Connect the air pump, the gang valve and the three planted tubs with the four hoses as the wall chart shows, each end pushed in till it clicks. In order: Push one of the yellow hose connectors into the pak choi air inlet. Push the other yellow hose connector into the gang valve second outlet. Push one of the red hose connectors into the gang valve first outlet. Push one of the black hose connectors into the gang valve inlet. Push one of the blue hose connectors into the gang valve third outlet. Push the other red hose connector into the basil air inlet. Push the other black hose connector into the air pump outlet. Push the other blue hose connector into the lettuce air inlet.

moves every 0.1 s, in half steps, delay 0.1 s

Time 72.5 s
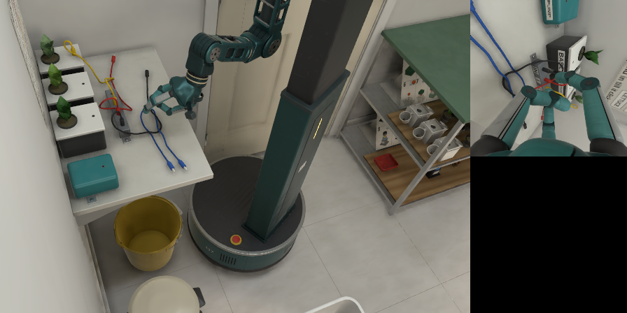C553 R469738464423562485438433540030t500527616i519511652m481511652e547713523

R540492462462510460500
R540502462465508455500
R540512462470506451500
R538520463477506449500
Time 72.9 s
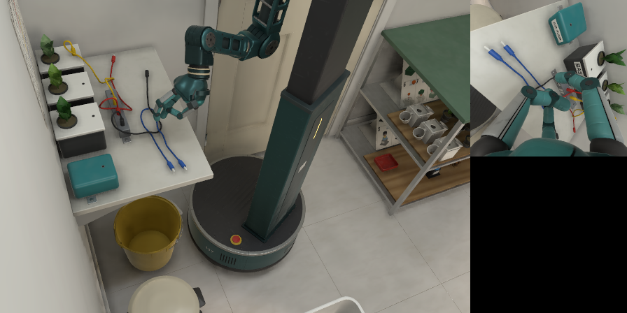C553 R479737455444578471426470560030t500527616i519511652m481511652e545713522

R535528466482506445500
R528534471486506443500
R523540475490506444500
R517542481497506444500
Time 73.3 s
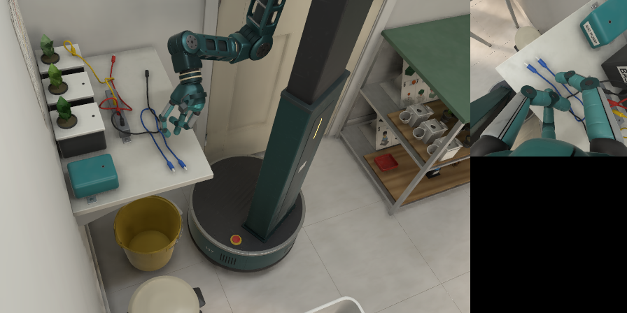C553 R487744448478590463425509565030t500527616i519511652m481511652e539712518

R512544485500506442500
R507540489502508446500
R504534492505508454500
R501524497503506467500
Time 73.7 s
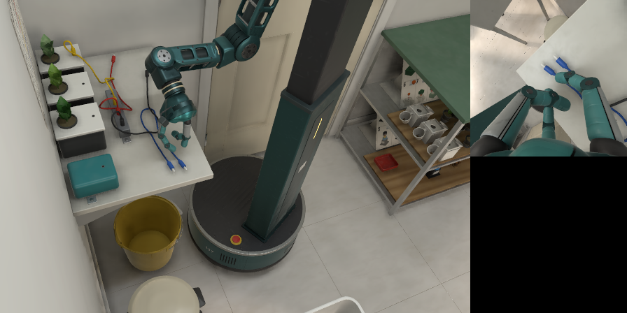C553 R491754445515592463439537570030t500527616i519511652m481511652e529710513

R500514500503504480500
hold
hold
R503502501500500500500
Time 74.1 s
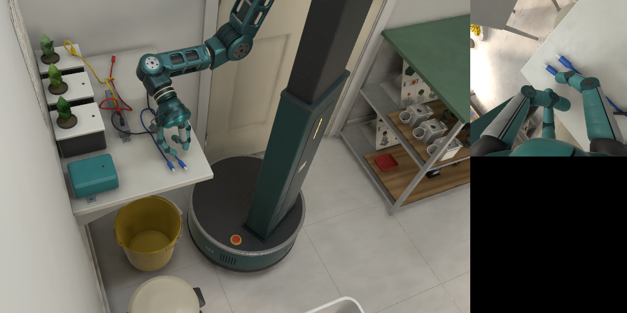C553 R491756445526590465446544572030t500527616i519511652m481511652e523708510

hold
R500500500
hold
R501502497
R507514489495500498500
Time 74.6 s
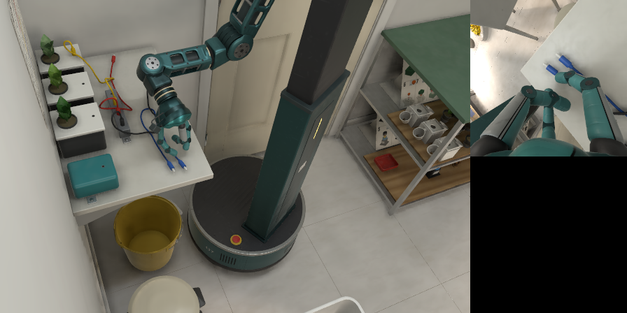C553 R491756445526590465446544572030t500527616i519511652m481511652e524708511

R510524481491500493500
R509528484491500493500
R507528489
R505518492
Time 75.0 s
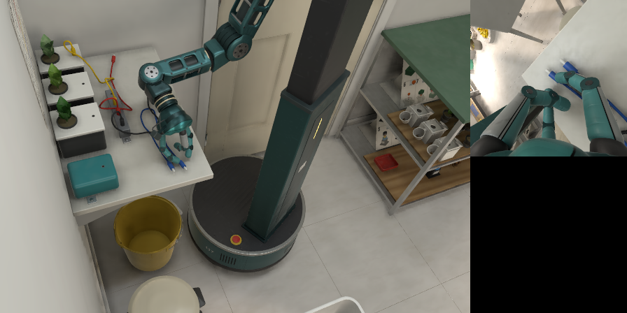C553 R493761441530587460448550569030t500527616i519511652m481511652e523708510

R507508491
R509504488
R511504490
R506504498
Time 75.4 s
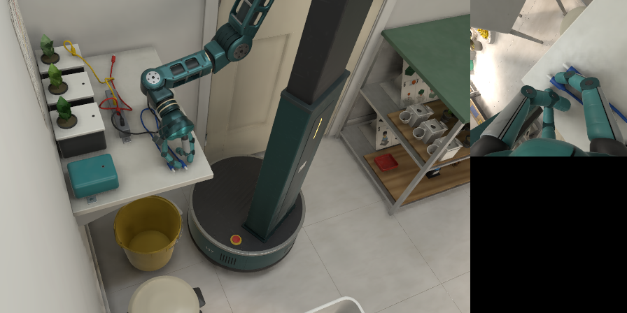C553 R495763439530587460448550569030t500527616i519511652m481511652e523708509

R496506508i500500501
R490506514
R491506516i502501502
R495506510i504502502m498501501
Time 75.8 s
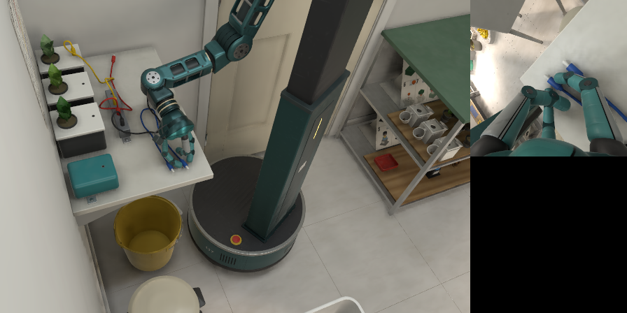C553 R494764440529587460448550569028t500527616i517510652m483510652e523708509

Ri506504502m496502502
Ri509505503m494503503
Ri511506503m493504504
Ri512507503m491505504
